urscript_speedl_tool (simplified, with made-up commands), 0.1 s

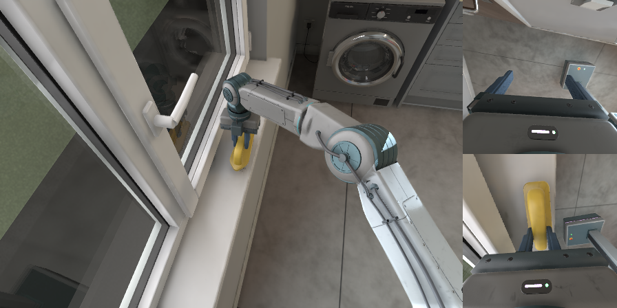R -39 736 535, -4 99 -14, 96 0 -27, 25. L -280 500 -924, 0 100 0, 18 0 98, 110. Camera 1788, -8 83 56, 100 10 0

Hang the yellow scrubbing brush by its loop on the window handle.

right: speedl(in_tool([-0.008, 0.010, -0.034, 0.02, 0.02, 0.00]), a=5)
right: rq_move(255)
left: speedl(in_tool([0.000, 0.000, 0.000, 0.00, 0.00, 0.00]), a=5)
left: rq_move(0)
